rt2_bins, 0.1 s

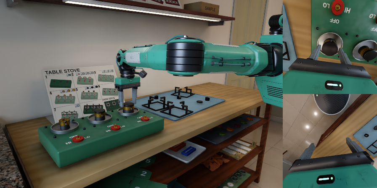R 341 -197 295, 0 0 -100, 28 96 -1, 110. L 345 696 111, 0 0 -100, -32 95 0, 61. Base. Camera -522 961 381, 91 -35 -24, -36 -93 0

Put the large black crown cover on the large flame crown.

0 128 128 128 128 128 128 0 127 128 128 128 128 128 96 128 128 128
